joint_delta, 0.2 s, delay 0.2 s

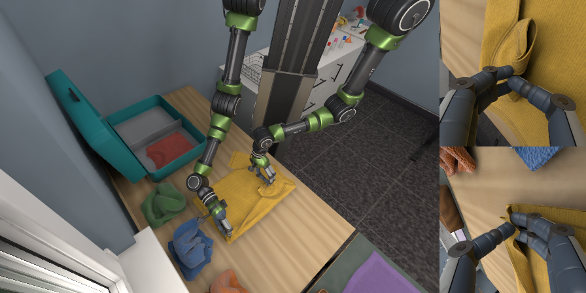R joints 12 10 48 102 -63 58, 579 -142 27, 45 55 -71, -48 -52 -71, 0, tips 0 -5 141, 12 6 144, -12 6 144. L joints -62 -6 87 -5 -76 121, 309 -4 31, 43 52 -74, -33 -67 -66, 0, tips 0 3 140, 12 -7 144, -12 -6 144. Torso joints 749. Base. Camera 899 -143 942, -63 -10 -77, -20 98 3

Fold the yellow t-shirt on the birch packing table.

R505497504496497502500t500519488i500482490m500482490 L501500499500502499500t500482489i500518491m500517491 B500500500
